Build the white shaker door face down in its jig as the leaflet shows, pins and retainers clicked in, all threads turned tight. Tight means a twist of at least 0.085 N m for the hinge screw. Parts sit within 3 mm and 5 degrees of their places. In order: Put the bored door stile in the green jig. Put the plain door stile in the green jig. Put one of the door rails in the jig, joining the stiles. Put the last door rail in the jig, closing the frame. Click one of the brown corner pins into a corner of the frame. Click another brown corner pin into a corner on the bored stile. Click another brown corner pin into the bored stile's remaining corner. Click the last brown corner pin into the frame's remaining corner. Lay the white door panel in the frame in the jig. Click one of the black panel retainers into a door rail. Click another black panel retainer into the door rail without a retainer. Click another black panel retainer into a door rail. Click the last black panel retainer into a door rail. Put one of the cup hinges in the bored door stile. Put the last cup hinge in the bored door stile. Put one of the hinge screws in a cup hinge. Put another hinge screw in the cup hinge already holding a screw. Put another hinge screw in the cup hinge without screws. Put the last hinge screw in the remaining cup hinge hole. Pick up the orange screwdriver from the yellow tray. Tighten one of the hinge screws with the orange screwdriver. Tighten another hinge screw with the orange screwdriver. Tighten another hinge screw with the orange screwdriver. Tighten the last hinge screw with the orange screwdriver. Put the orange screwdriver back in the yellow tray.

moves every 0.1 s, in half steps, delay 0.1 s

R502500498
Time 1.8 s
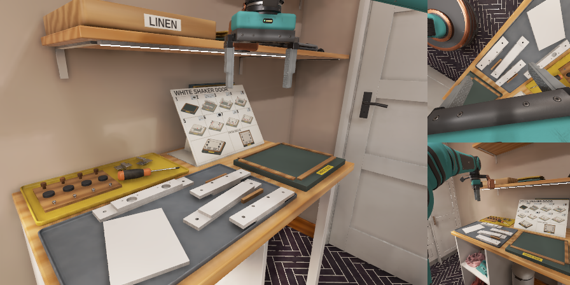C517 R521508376500600500402500481110

E510495
E534482
E568464
E602446
E625434
E633430
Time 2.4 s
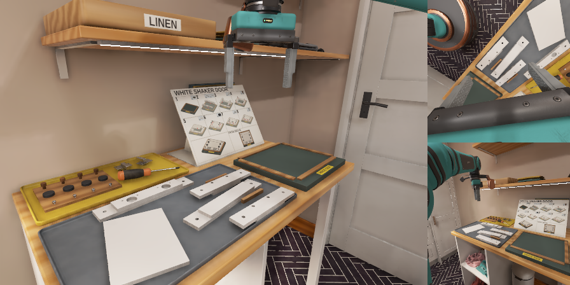C517 R521508376500600500402500481110

E623436
E597449
E560469
hold
hold
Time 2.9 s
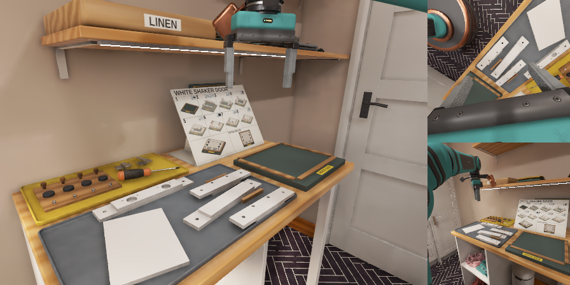C517 R521508376500600500402500481110

hold
hold
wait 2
E498502
E483519
E457548
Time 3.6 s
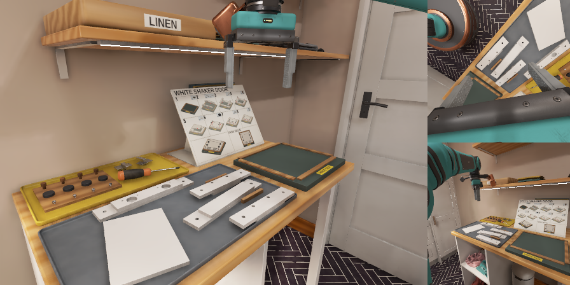C517 R521508376500600500402500481110

E425584
E396616
E377638
E371645
E379636
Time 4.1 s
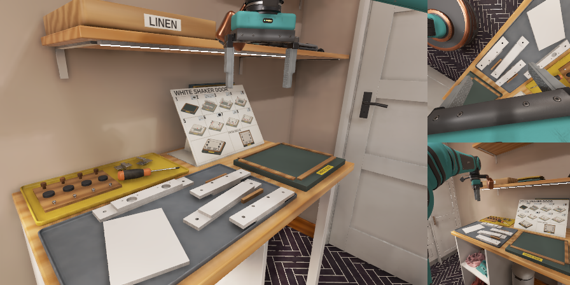C517 R521508376500600500402500481110

E399613
E431577
hold
hold
hold
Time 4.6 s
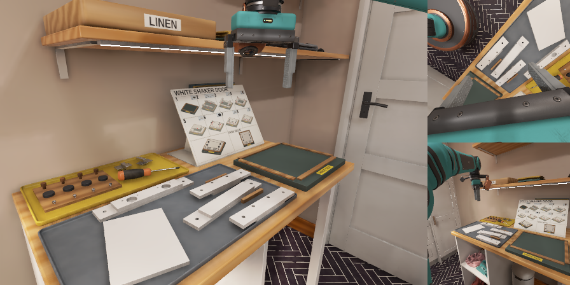C517 R521508376500600500402500481110

hold
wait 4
R504500499 B500501500
R506500501 B499502500
R508500502 B499503500
R510500502 B499504500
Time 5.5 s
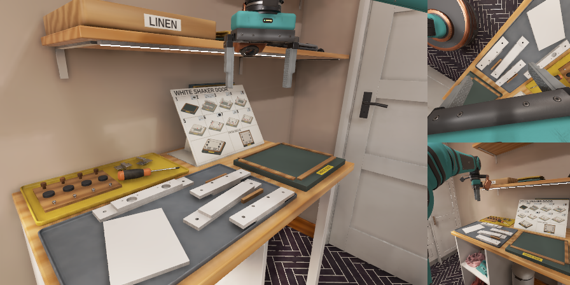C517 R521508376500600500402500481110

R513500505 B499504500
R515502505 B498505500
R517500507 B497506500
R519502508 B497508500
R519502510 B497508500
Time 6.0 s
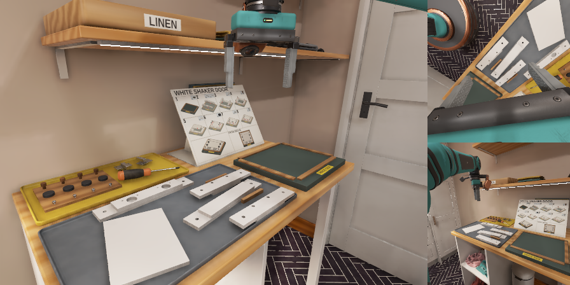C517 R521508376500600500402500481110

R522502510 B497509500
R524500511 B497510500
R526498511 B497511500
R526498513 B496511500
R530500514 B496512500
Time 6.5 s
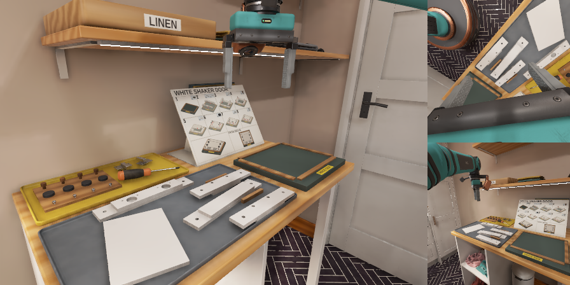C517 R521508376500600500402500481110

R532500516 B495512500
R532502516 B495513500
R533500517 B495514500
R535500517 B495515500
R537500519 B495515500
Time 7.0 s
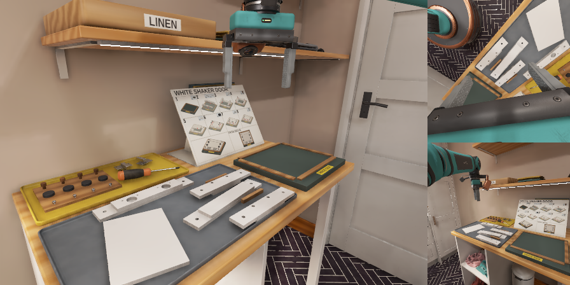C517 R520508376500600500402500481110

R539500520 B495515501
R539502520 B495516501
R539500520 B494516500
R539500520 B494517500
R541500520 B494517500
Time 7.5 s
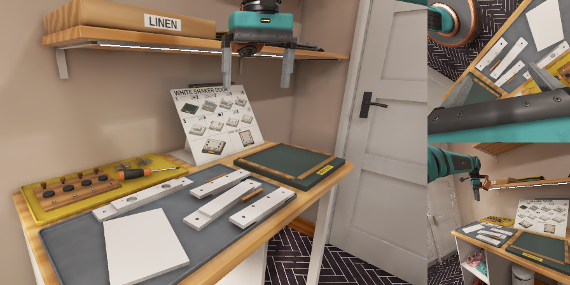C517 R520508375500600500402500481110

R541502520 B494518500
R542502522 B494517500
R543500522 B494517500
R543500522 B494518500
R542500522 B494518500
